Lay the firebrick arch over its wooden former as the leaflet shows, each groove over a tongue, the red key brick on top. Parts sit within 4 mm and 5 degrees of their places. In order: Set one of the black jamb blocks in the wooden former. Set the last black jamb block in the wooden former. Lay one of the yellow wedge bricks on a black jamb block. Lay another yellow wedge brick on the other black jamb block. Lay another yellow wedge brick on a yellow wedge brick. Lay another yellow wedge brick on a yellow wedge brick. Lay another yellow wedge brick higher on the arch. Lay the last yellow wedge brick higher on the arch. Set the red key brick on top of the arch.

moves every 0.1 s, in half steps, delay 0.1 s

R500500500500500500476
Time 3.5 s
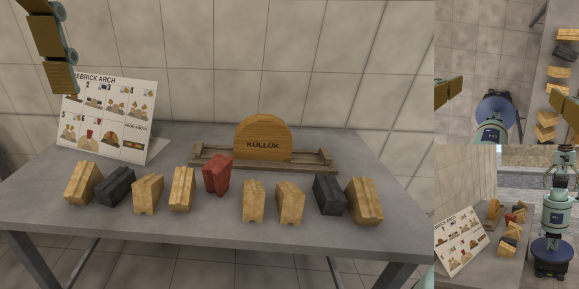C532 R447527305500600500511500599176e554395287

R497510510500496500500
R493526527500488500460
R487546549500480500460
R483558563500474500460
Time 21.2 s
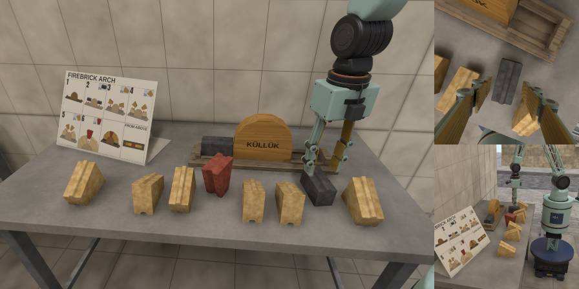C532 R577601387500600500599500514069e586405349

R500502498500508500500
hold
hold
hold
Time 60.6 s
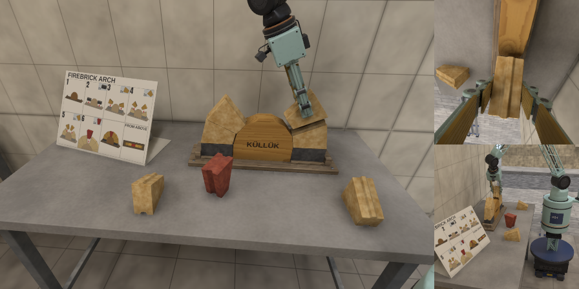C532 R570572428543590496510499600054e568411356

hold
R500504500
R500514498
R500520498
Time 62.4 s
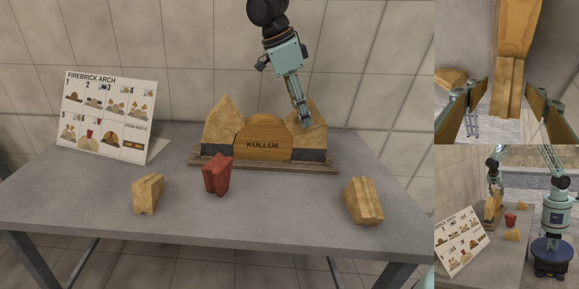C532 R571578428543590496512499599084e567414359

R532446500506528505500
R535446496508534505500
R539450492505538507500
R538458486505540507500
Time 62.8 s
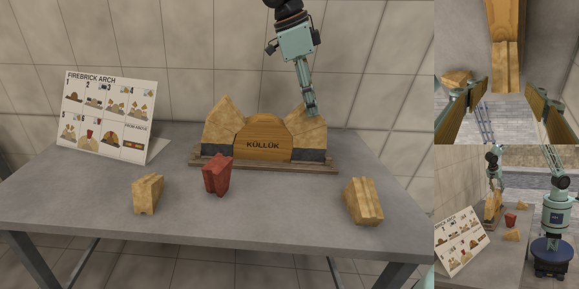C532 R578567427538592491534495594084e576408353

R534474480503542506500
R532488469502542504500
R530504461500540504500
R529516453498540504489
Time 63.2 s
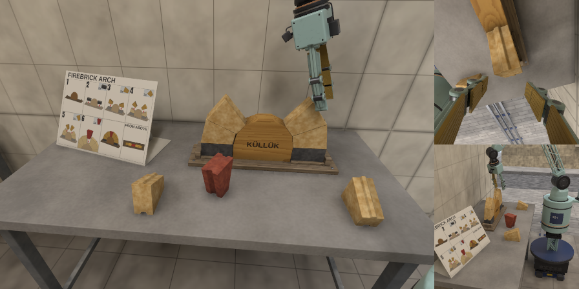C532 R584564421529594484560495580084e583406350

R528524447498540504500
R526532445498542504484
R527538439498542504500
R527544437496540504500
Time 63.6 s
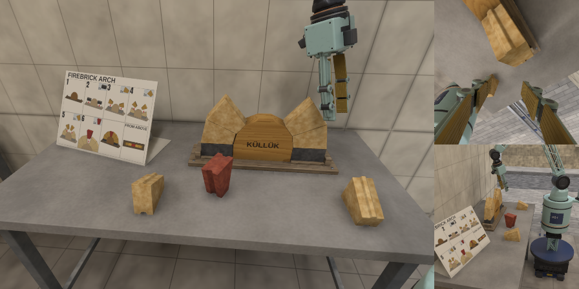C532 R589569411522595477578497562068e587405350

R527546437494540503500
R527548439494540503500
R527548439494542501500
R527548439492540501500
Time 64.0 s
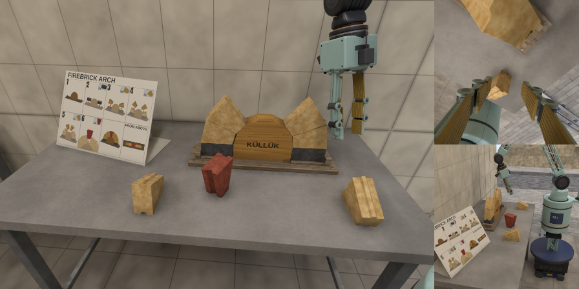C532 R595580397511594468594501533068e594406354

R524546442492540499500
R524544446492540499500
R519540452490538497500
R519534458490536497500
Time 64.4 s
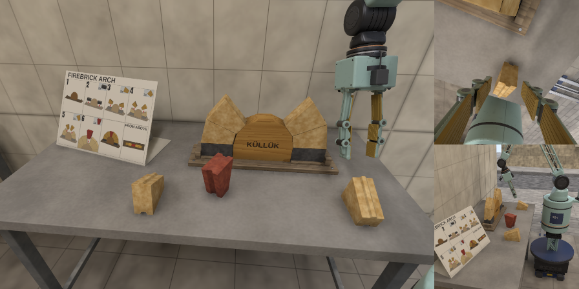C532 R600589385501592461600501505068e601409360

R513526469492528497500
R510516479494518497500
R503508492
R500502498498502500500
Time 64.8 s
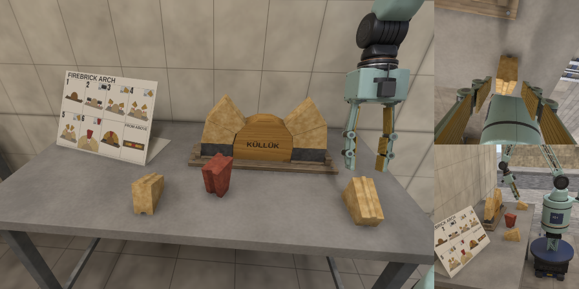C532 R602593381496590457600500490068e605412364

hold
hold
R497522490500500500504
R496546479
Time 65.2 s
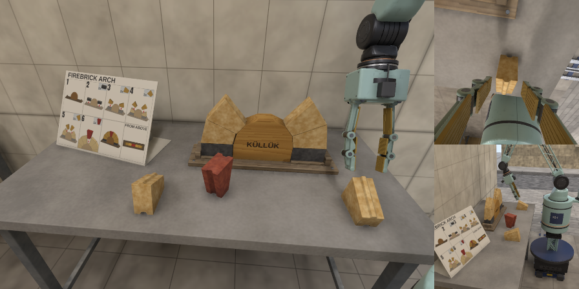C532 R602595380496590457600500490069e605412365

R496568467
R496572463
R496568465
R497556474502500500469
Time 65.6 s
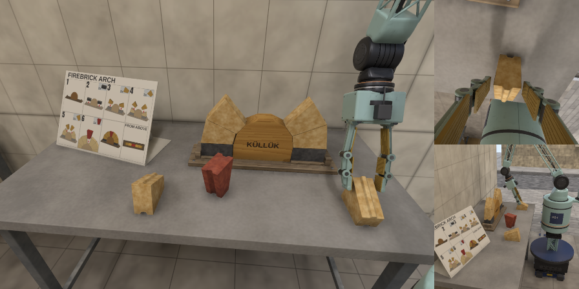C532 R601609373496590456600500490072e604420376

R498532484
R499514494
hold
hold
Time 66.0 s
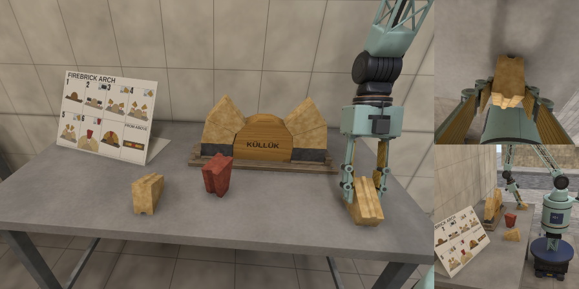C532 R601614371496590456600500490054e604423380

hold
hold
hold
R489484509505492507500
R474468519508482515500
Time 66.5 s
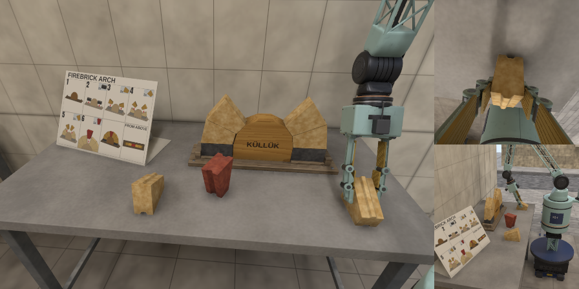C532 R600613372495590457600502492054e604422379

R461450526510474519500
R454442533512470523500
R448430537513470526500
R443428542513470526500
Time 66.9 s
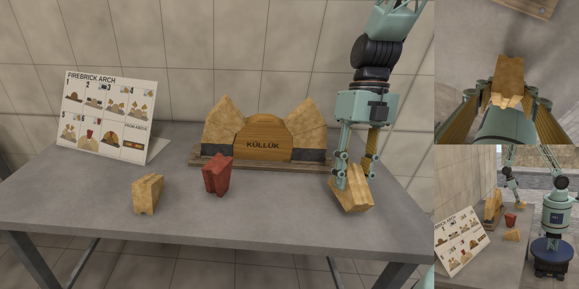C532 R591602378490593464598515513054e600413366

R439426546514470524500
R434428547514468524500
R432424547515468524500
R432424551517470524500
